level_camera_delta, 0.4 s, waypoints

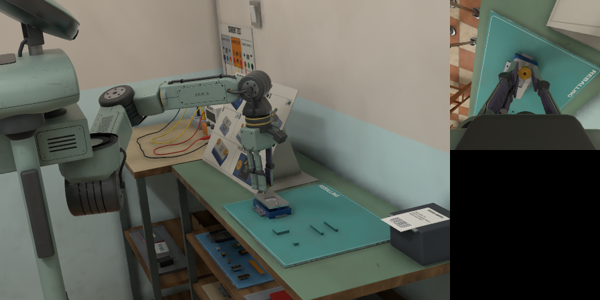R 39 568 1670, 0 100 0, 74 0 67, 24. Camera 638, -3 27 96, 99 11 0

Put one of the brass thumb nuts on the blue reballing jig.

R498508502500500500497
